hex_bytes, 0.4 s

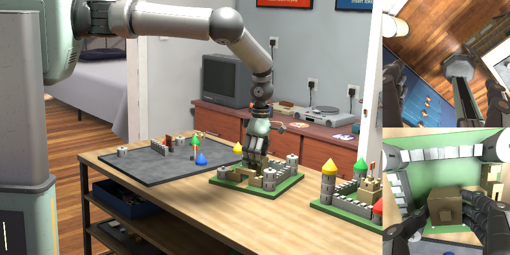R 230 534 1572, 0 100 -1, -57 -1 -82, 44, tips 0 -32 145, 23 30 146, 0 30 146, -23 30 147. L -682 189 1935, 0 100 0, 99 0 -11, 126, tips 0 76 145, 23 -74 147, 0 -74 147, -23 -74 147. Base. Camera 613, 0 26 96, 100 -1 0

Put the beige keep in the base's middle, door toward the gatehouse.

7F880385480B8167FFC49800800800800800800800800800800800800800800800800800800000800800800800800800800800800800800800800800800
